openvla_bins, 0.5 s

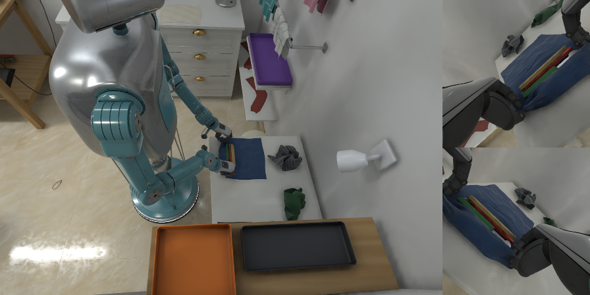R 20 131 1165, -8 50 86, 100 -2 10, 2, tips 17 42 120, 20 58 123, 4 60 123. L 9 -39 1264, -7 51 86, -100 2 -9, 5, tips 16 -38 122, 21 -57 123, 4 -60 123. Base. Camera 1079, 8 -51 -86

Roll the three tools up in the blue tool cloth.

131 128 128 128 128 128 58 127 118 130 129 135 130 128 132 129 131 128 128 128 128 128 56 127 133 129 129 121 129 128 126 129 128 128 128
